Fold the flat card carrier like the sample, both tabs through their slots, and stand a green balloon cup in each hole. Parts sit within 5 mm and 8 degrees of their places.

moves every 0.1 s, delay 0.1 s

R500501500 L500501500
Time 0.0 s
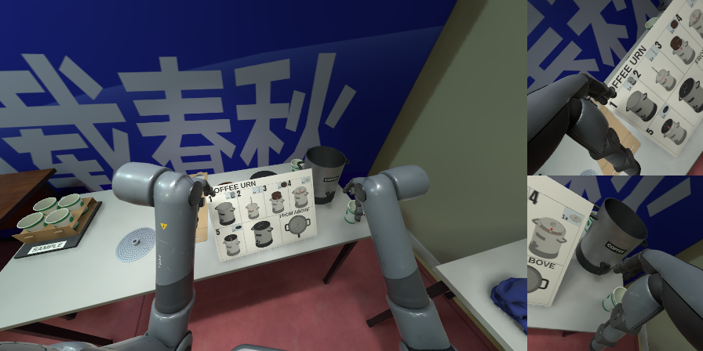C541 R577611345500600500512500599096t517487622i529606624m506607625r482607621e580618250 L455599330500600500489500401096t517513622i529394623m506393625r482393621e450623256

R499500501
R494495504502499500500e504497506
R485487510504497500500e510492511
R475478516506495499500e515487518
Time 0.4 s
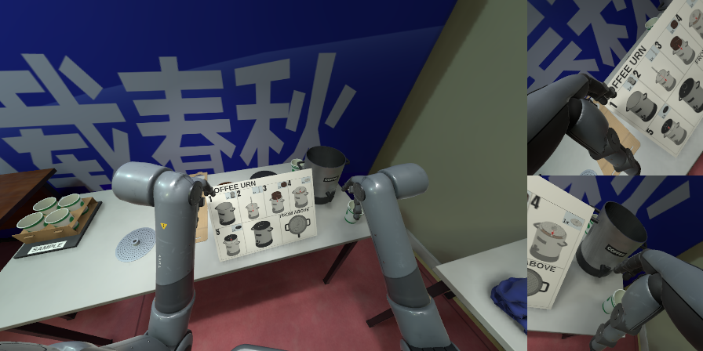C541 R576609346500600502511498599096t517487622i529606624m506607625r482607621e580617251 L455599330500600500489500401096t517513622i529394623m506393625r482393621e450623256

R465471519507493499500e520481523
R458468518507492499500e524474527
R453468516507491499500e527467529
R451472511506492499500e530460530
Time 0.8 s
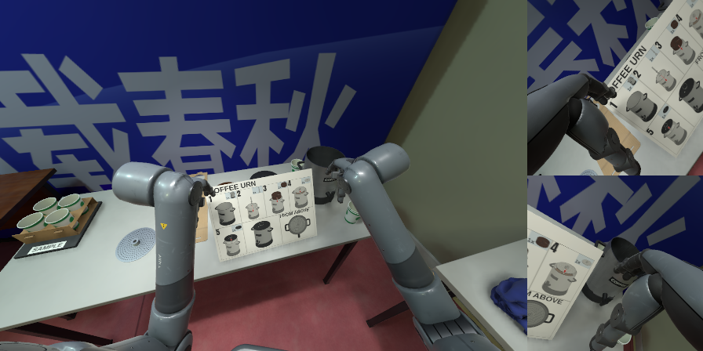C541 R559596355502599512500488599096t517487622i529606623m506607625r482607621e589609260 L455599330500600500489500401096t517513622i529394623m506393625r482393621e450623256

R454478506504493499500e531452529
R463486503502495498500e531445525
R475494500500499498500e530440519
R490501498497503499500e529436512
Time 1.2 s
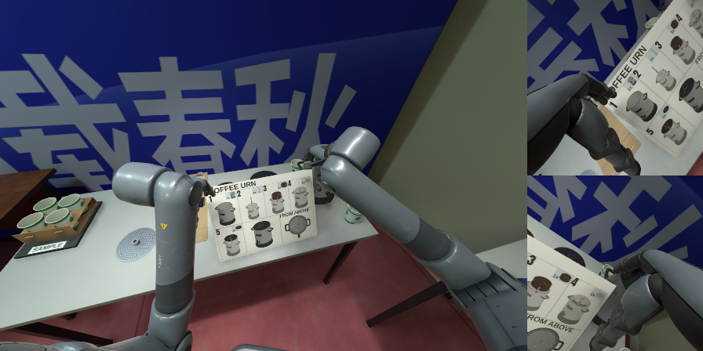C541 R542588358504599516491484598096t517487622i529606623m506607625r482607621e602589272 L455599330500600500489500401096t517513622i529394623m506393625r482393621e450623256

R507505498496508500500e527434504
R522506498495513501500e524434496
R535504498495518502500e520437489
R544501498496521504500e516444481
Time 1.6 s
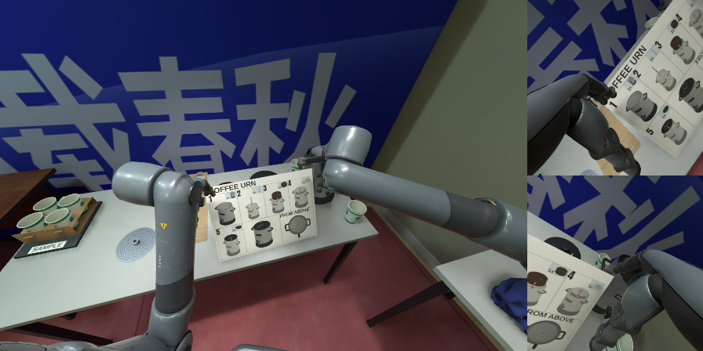C541 R547589356507599509507490599096t517487622i529606623m506607625r482607621e613561274 L455599330500600500489500401096t517513622i529394623m506393625r482393621e450623256

R547499497497522506500e514452477
R547497495498522507500e511459475
R544495494499521507500e509468475
R538495494500518507500e507477477
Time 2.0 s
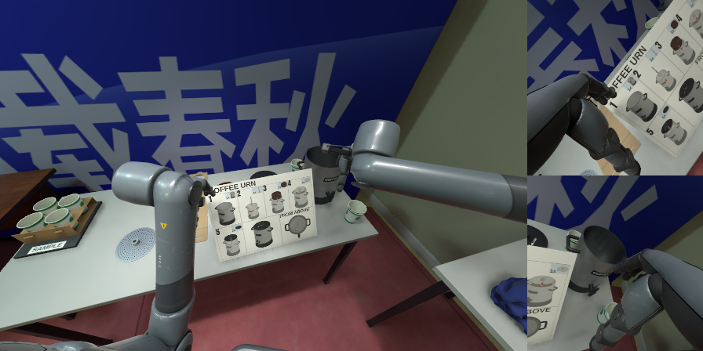C541 R567588354499600504540496591096t517487622i529606623m506607625r482607621e620540265 L455599330500600500489500401096t517513622i529394623m506393625r482393621e450623256

R530496494501515506500e505482480
R522498495501511504500e503487485
R512499497500506502500e501494493
R504500499e500497498
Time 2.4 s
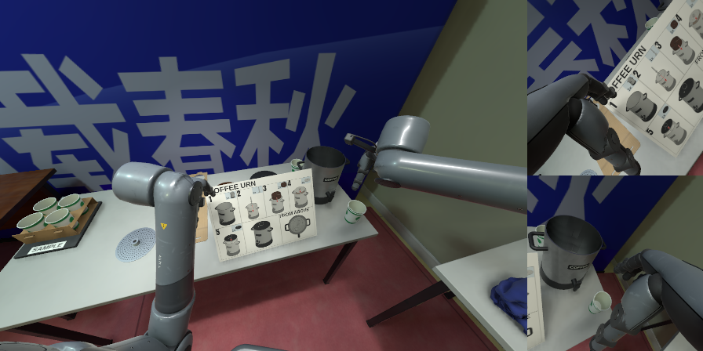C541 R579586352492599506558500581096t517487622i529606623m506607625r482607621e622532256 L455599330500600500489500401096t517513622i529394623m506393625r482393621e450623256

R501501500500501500500
hold
hold
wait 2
R499502500
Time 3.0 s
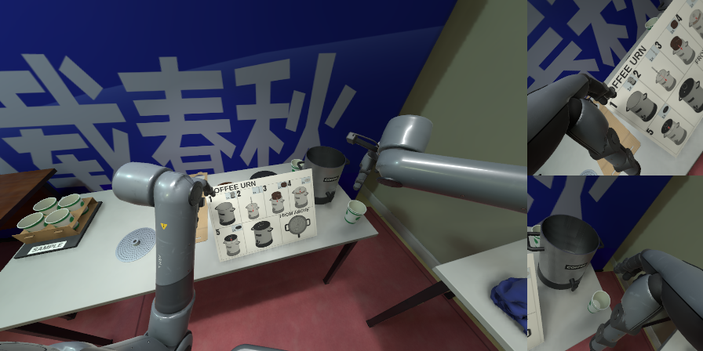C541 R579586352491599507560500580096t517487622i529606623m506607625r482607621e622531256 L455599330500600500489500401096t517513622i529394623m506393625r482393621e450623256

hold
R500502500
hold
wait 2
B500500505
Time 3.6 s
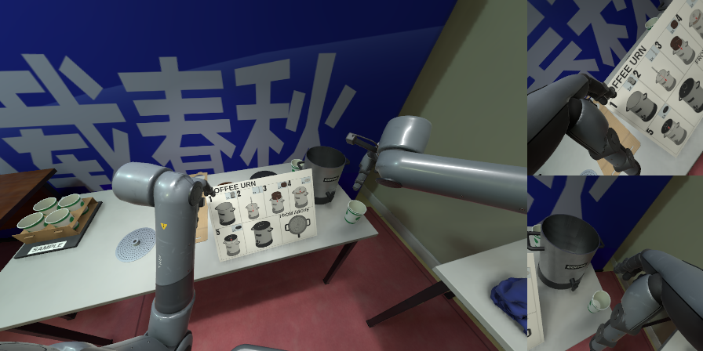C541 R579587352492599506560500580096t517487622i529606623m506607625r482607621e622531256 L455599330500600500489500401096t517513622i529394623m506393625r482393621e450623256

B500500514
B500500525
R498501501 B500500536
L498502500 B500500545
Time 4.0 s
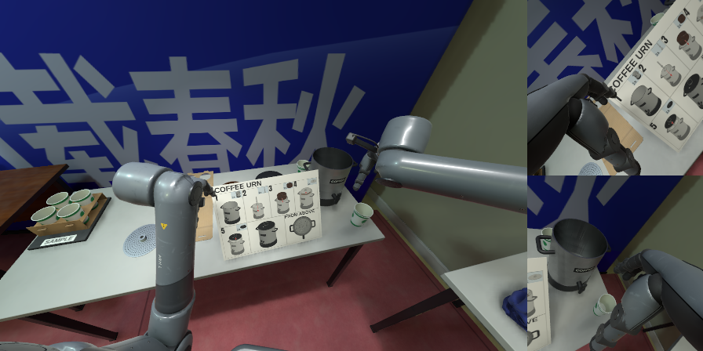C541 R579587352491599507560500580096t517487622i529606623m506607625r482607621e623531254 L455599330500600500489500401096t517513622i529394623m506393625r482393621e450623257

R498501500 B500500554
L499501499 B500500561
R499501500 L499501499 B500500567
B500500571
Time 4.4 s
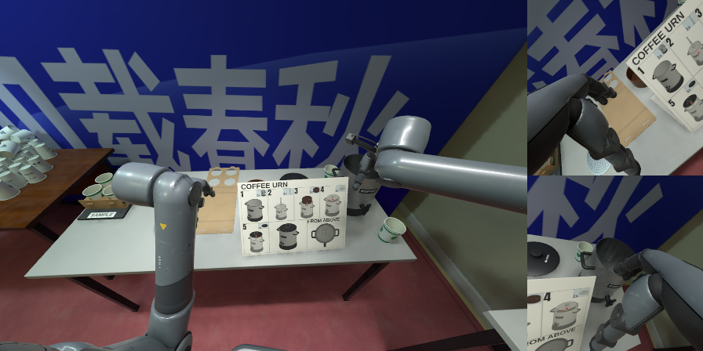C541 R579587352491599507560500580096t517487622i529606623m506607625r482607621e623531253 L455599330500600500489500401096t517513622i529394623m506393625r482393621e451623257

B500500575
R499500500500499500500 B500500578
B500500580
B500500579
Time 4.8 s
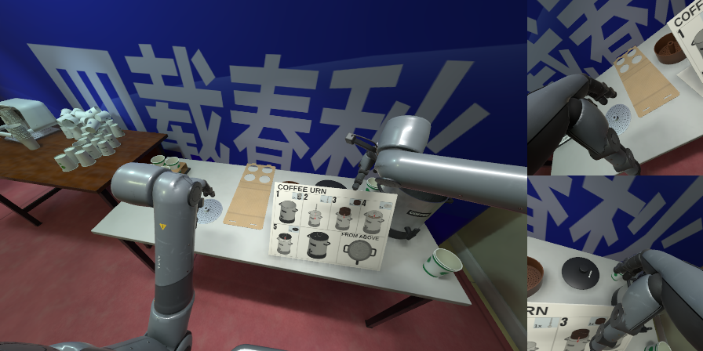C541 R578586352491599506559500581096t517487622i529606623m506607625r482607621e623531252 L455599330500600500489500401096t517513622i529394623m506393625r482393621e451623257

B500500576
B500500572
B500500568
B500500562
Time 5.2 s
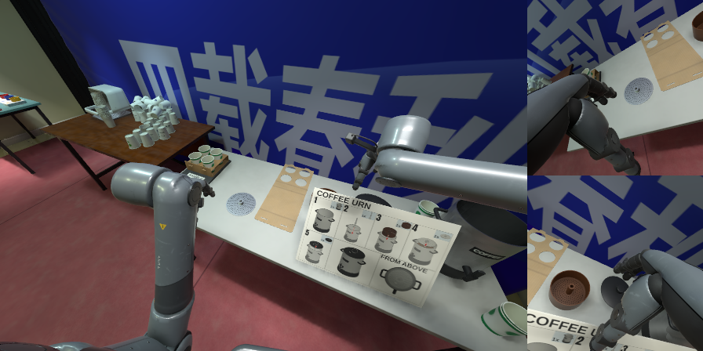C541 R578586352491599506559500581096t517487622i529606623m506607625r482607621e623531253 L455599330500600500489500401096t517513622i529394623m506393625r482393621e451623257

B500500554
B500500546
R501501499 B500500537
L501501500 B500500527
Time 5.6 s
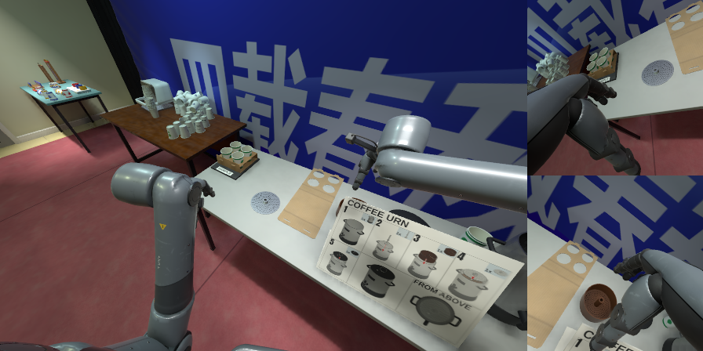C541 R579586352492599506559500581096t517487622i529606623m506607625r482607621e623531254 L455599330500600500489500401096t517513622i529394623m506393625r482393621e451623256

R502502499500501500500 B500500516
L502501500
B507500500
B518500498
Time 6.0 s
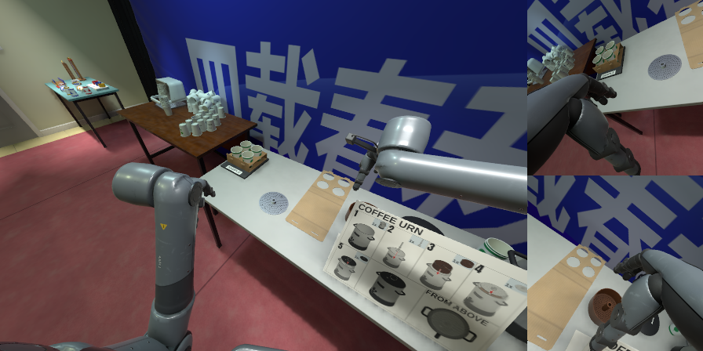C541 R579587352492599506560500580096t517487622i529606623m506607625r482607621e622531256 L455599330500600500489500401096t517513622i529394623m506393625r482393621e450623256

B530500498
B541500498
B551500498
R501502502 B558500498
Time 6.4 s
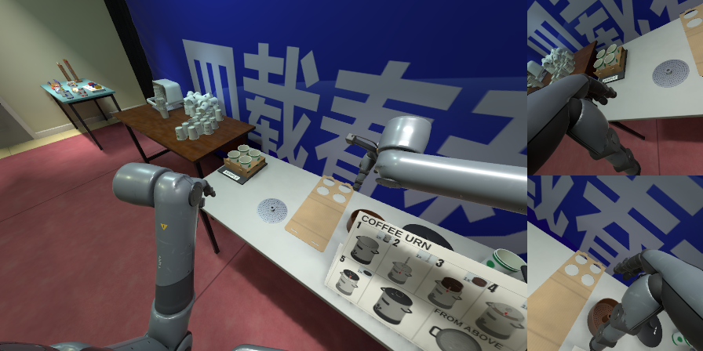C541 R579586352492599507560500580096t517487622i529606623m506607625r482607621e622532253 L455599330500600500489500401096t517513622i529394623m506393625r482393621e450623253

L500501501 B561500498
B562500498
B561500498
B557500498
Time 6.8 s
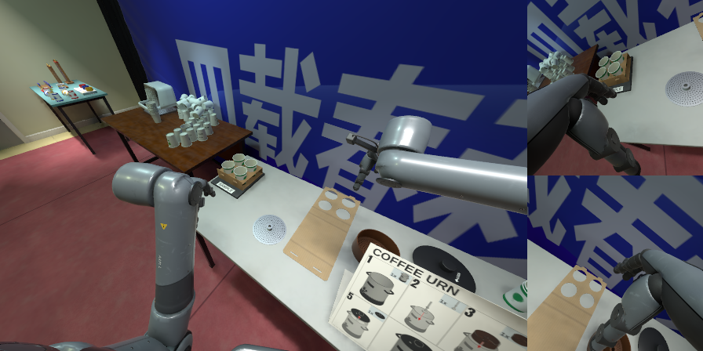C541 R579587352492599506560500580096t517487622i529606623m506607625r482607621e622531252 L455599330500600500489500401096t517513622i529394623m506393625r482393621e450623252

B550500498
B540500499
B529500499
B518500499
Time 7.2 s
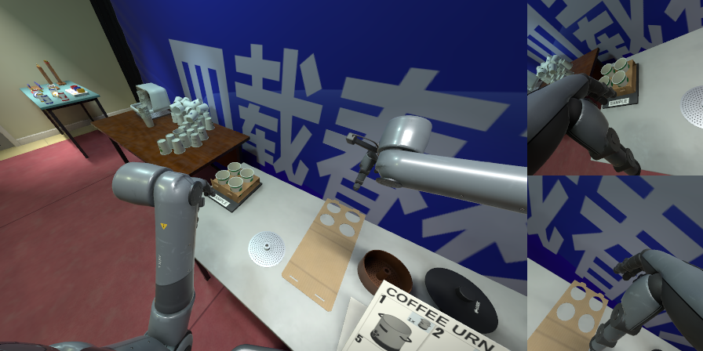C541 R579587351492599506560500580096t517487622i529606623m506607625r482607621e622531253 L455600330500600499489499401096t517513622i529394623m506393625r482393621e450623253

hold
hold
hold
hold
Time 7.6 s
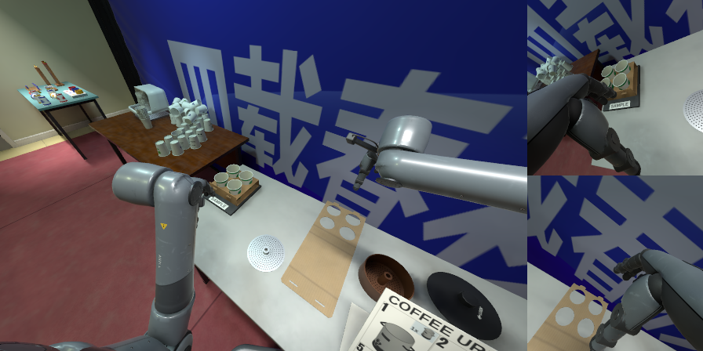C541 R579586352492599506560500580096t517487622i529606623m506607625r482607621e622531256 L455599330500600500489500401096t517513622i529394623m506393625r482393621e450623256

hold
hold
Lt509495502i500496498m500499500
Lt540471501i502485493m500489498r500496499
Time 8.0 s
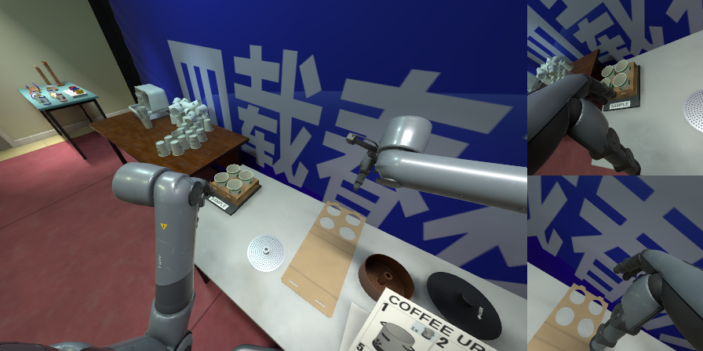C541 R579587352492599506560500580096t517487622i529606623m506607625r482607621e622531255 L455599330500600500489500401096t517513622i529394623m506393625r482393621e450623255

Lt559440486i503476486m500478494r499485494
Lt549416466i503470479m500466486r498477488
Lt508411453i503474477m500469483r497474484
Lt485438464i502485485m500477484
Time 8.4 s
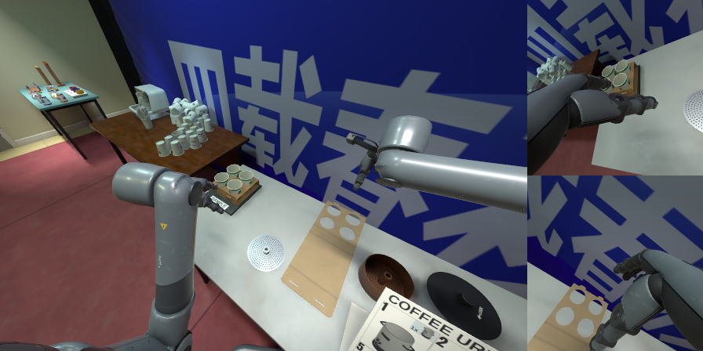C541 R579586352492599506560500580096t517487622i529606623m506607625r482607621e622531256 L455599330500600500489500401062t582445603i532369609m506364616r480375613e450623256

Lt484472483r499489491
Lt488492497i500500499m500499499
Lt493503507i499504504m500536521r501513509
Lt489511514i498517513m500589512r506563518
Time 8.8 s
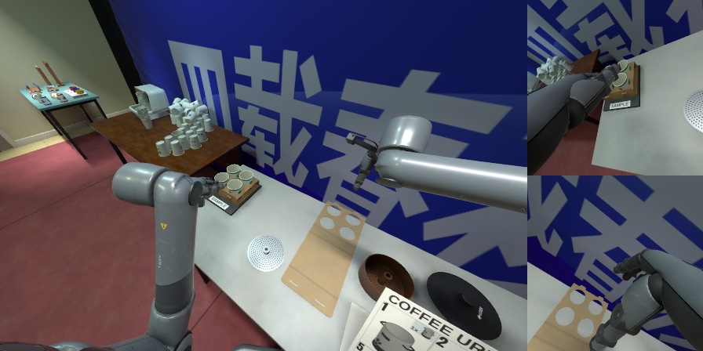C541 R579586352492599506560500580096t517487622i529606623m506607625r482607621e622531256 L455599330500600500489500401028t563401577i533362602m506351606r479361602e450623256

Lt482517516i498520514m500604469r509597488
Lt478516512i498519511m500572441r506583448
Lt483510504i499511505m500526449
Lt490506501i500505501
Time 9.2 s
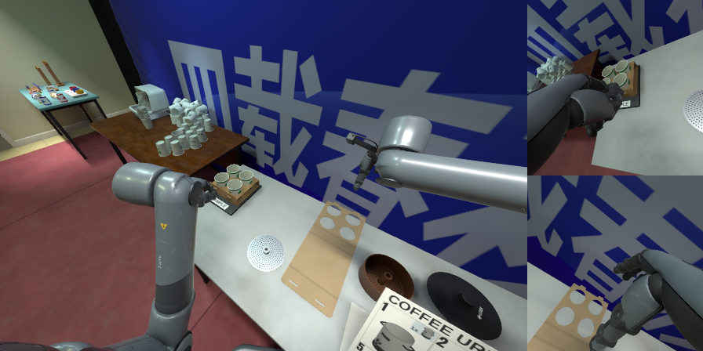C541 R579586352492599506560500580096t517487622i529606623m506607625r482607621e622531256 L455599330500600500489500401000t542417593i530388621m506460577r487462581e450623256

Lt497504502i500504501m500500494
Lt499502501i500498498r500499494
Rt509505502i500504498m500501500 Lt499501501r500499496
Rt540529501i502515493m500511498r500505499 Lt499501500i501495497
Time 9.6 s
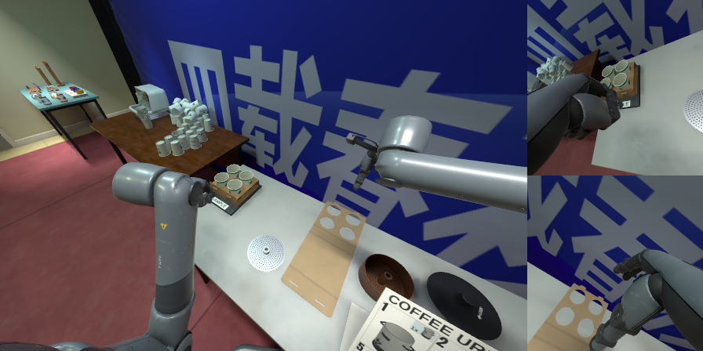C541 R579587352492599506560500580096t517487622i529606623m506607625r482607621e622531256 L455599330500600500489500401000t537422595i529395624m506460565r487463561e450623256

Rt559560486i503524486m500523494r499515494 Lt499501499i501495497
Rt549584466i503530479m500537483r498523488 Li500496497
Rt508588453i503526477m500533480r497526484 Li500496497
Rt485562464i502515485m500518488 Li500496497
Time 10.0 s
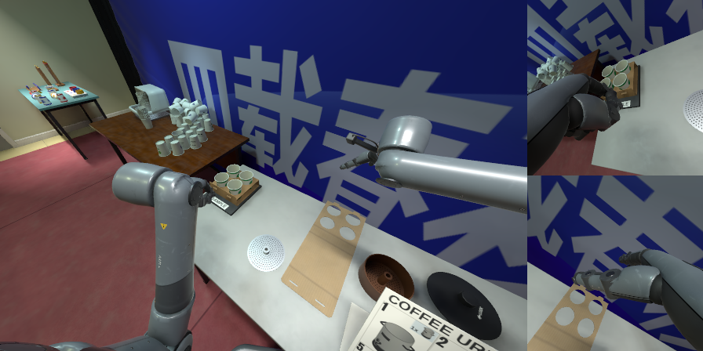C541 R579586352492599506560500580063t582555603i532631609m506638614r480625613e622531256 L455599330500600500489500401000t536423594i529394623m506460565r487462560e450623256

Rt485528483m500507493
Rt491508496i500499500m500500499r500502498
Ri498481510m500488508r501495503
Rt499499502i496458510m500463514r502476510
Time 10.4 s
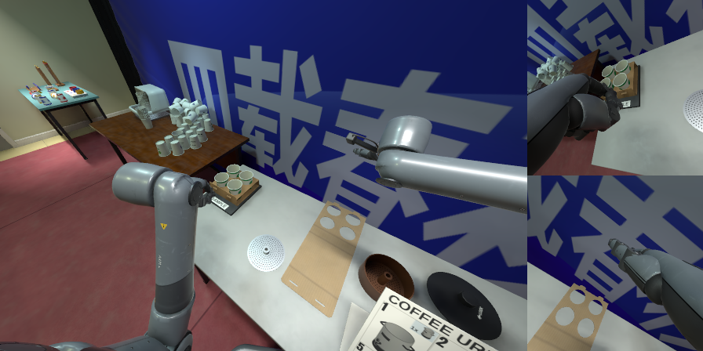C541 R579586352492599506560500580028t566599576i533637603m506649605r479638604e622531256 L455599330500600500489500401000t536423594i529394623m506460565r487462560e450623256

Rt502497503i495451503m500453509r504455508
Rt503496503i497464494m500455499r504451499
Rt502497502m500472495r503465492
hold
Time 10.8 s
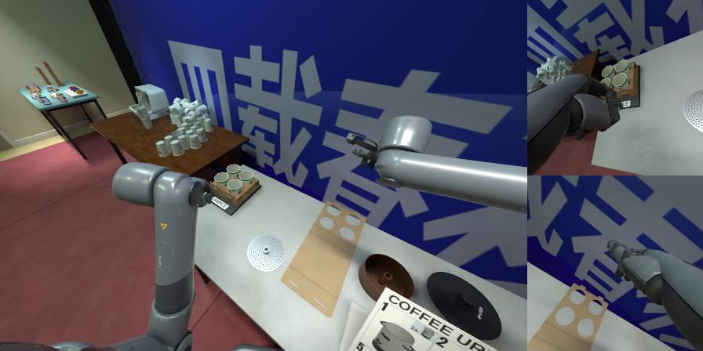C541 R579587352492599506560500580000t567596579i528586608m506596615r483588611e622531256 L455599330500600500489500401000t536423594i529394623m506460565r487462560e450623256

Ri500497497m500492497
Ri500498498r500499499
Rm500498498 L502500501501501500500
L509498505503503501500
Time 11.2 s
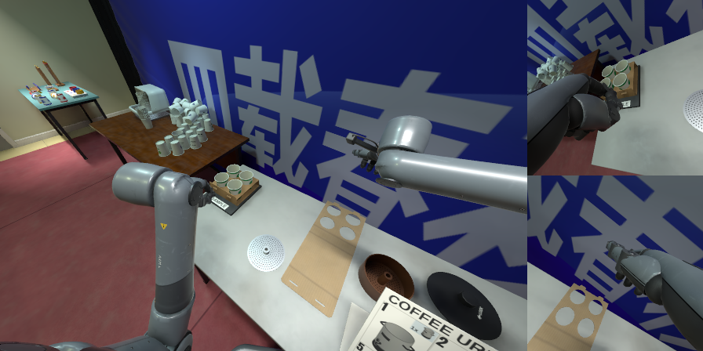C541 R579586352492599506560500580000t567595579i527581605m506585611r484579606e622531256 L455599330500600500488500401000t536423594i529394623m506460565r487462560e450623256

L520496510505507502500e491498508
L532494514508512503500e483498510
L545494515511517503500i500496497e480497512
L557498513512520503500e477496513
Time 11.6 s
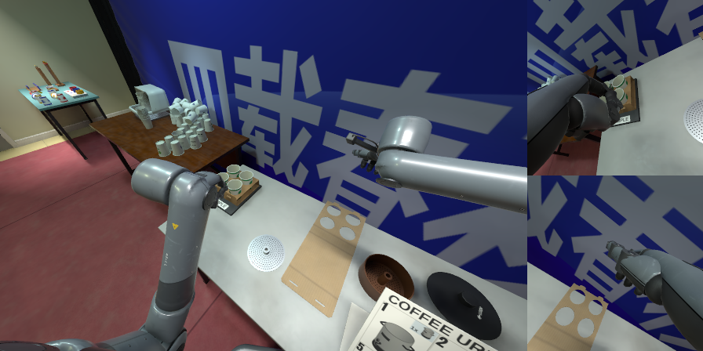C541 R579587352492599506560500580000t567595579i527581605m506585611r484579606e622531256 L466597336497599510475509404000t536423594i529394623m506460565r487462560e446623258

L567505506511524503500e473493514
L573516495508527502500e470491515
L573530484505527502500e467489514
L567542473501527502500e466487513
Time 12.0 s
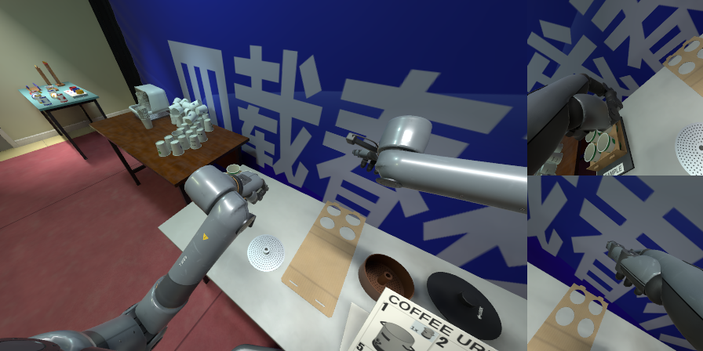C541 R579586352492599506560500580000t567595579i527581605m506585611r484579606e622531256 L496600337498597525441519421000t536423594i529394623m506460565r487462560e434620264

L556554463497526501500e466485512
R500501499 L541563456493523501500e467484510
L525566453490520502500e469483508
L511563455488516502500e472482506
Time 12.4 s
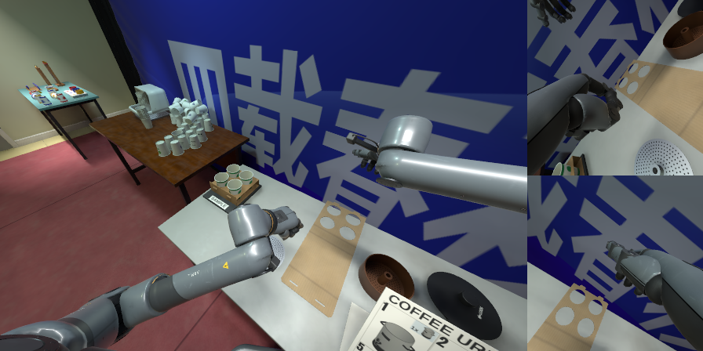C541 R579586352492599506560500580000t567595579i527581605m506585611r484579606e622531255 L518624321502598519416512447000t536423594i529394623m506460565r487462560e420614269

L501556460488511502500e476483505
L495546466489508502500e481486504
L494533475491506501500e487489503
L496519486e492493502
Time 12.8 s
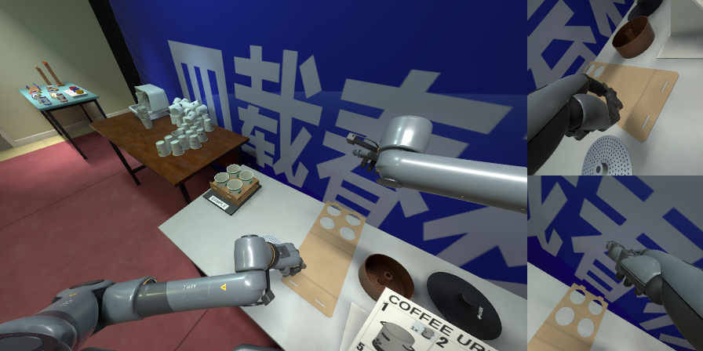C541 R579586352492599506560500580000t567595579i527581605m506585611r484579606e622531255 L519646304500600503409501460000t536423594i529394623m506460565r487462560e410607271

L498508494498501500500
hold
hold
R509501515 L500501500
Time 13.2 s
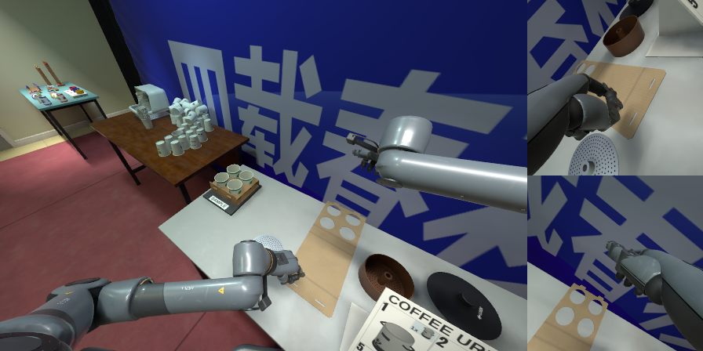C541 R579586352492599506560500580000t567595579i527581605m506585611r484579606e622531255 L518649301500600500408500461000t536423594i529394623m506460565r487462560e408606271

R518501530
R523502540
R525503545
R525507545500501499500
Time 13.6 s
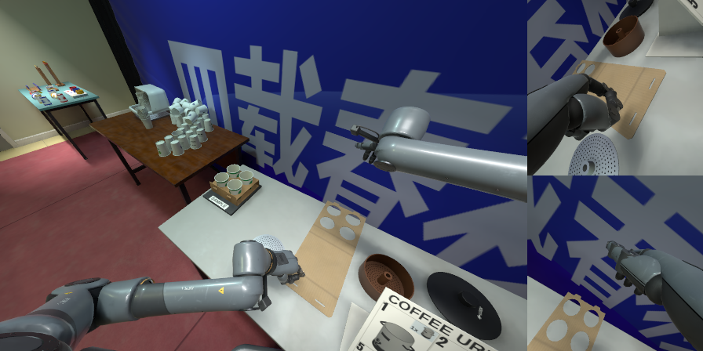C541 R587587365491599506560501580000t567595579i527581605m506585611r484579606e620533261 L518649301500600500408500461000t536423594i529394623m506460565r487462560e408606271

R523514539e487507525
R514531525e492512516
R506547510e497518509
R502557502501500500500e499519505
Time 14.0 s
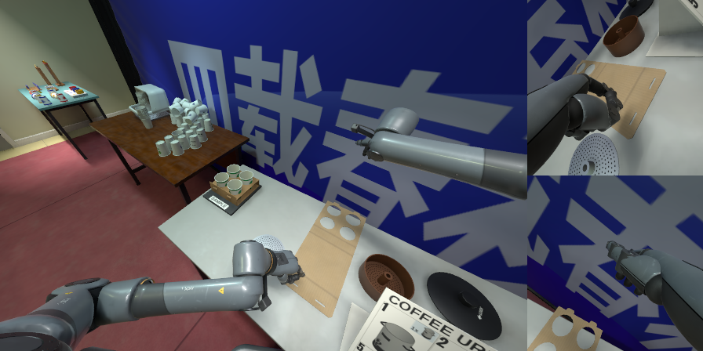C541 R595596379492600505560501580000t567595579i527581605m506585611r484579606e616538271 L518649301500600500408500461000t536423594i529394623m506460565r487462560e408606271

R500557500
R499556499
R499556499
R499557499e494523506
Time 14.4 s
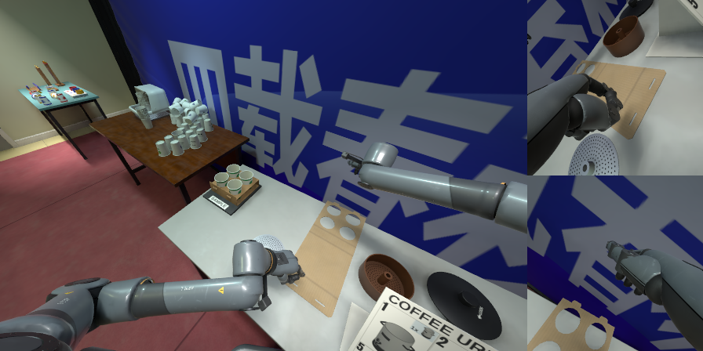C541 R596620380492599506560500580000t567595579i527581605m506585611r484579606e614547274 L518649301500600500408500461000t536423594i529394623m506460565r487462560e408606271

R499556499
R499555499500499500500
R499554499
R500548499e489525506
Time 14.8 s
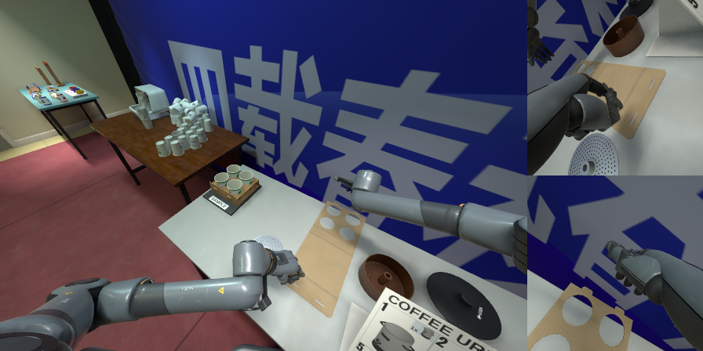C541 R595645380492600505560501580000t567595579i527581605m506585611r484579606e611560278 L518649301500600500408500461000t536423594i529394623m506460565r487462560e408606271

R500540499e490520504
R499523500e494511501
R499507500e499502499
Re501498499
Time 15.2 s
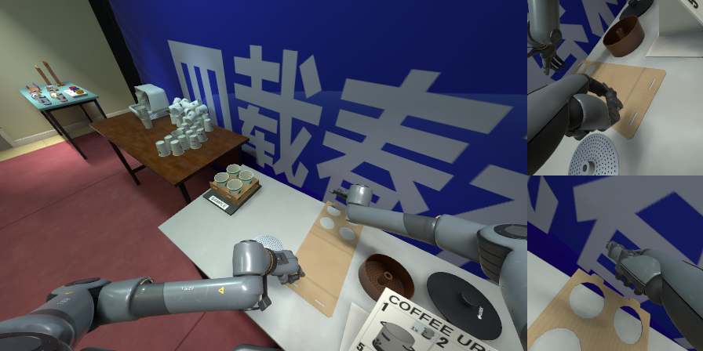C541 R595659379492600506560500580000t567595579i527581605m506585611r484579606e606569280 L518649301500600500408500461000t536423594i529394623m506460565r487462560e408606271

hold
R501503501
R505513505
R508523510
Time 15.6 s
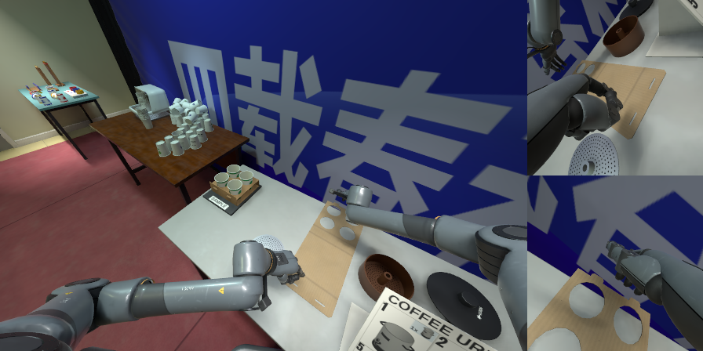C541 R596660380492600506560500580000t567595579i527581605m506585611r484579606e606570280 L518649301500600500408500461000t536423594i529394623m506460565r487462560e408606271

R510529512500501500500
R509532511 L500504500
R505530506 L500519502
R501525501 L500534503500499500500
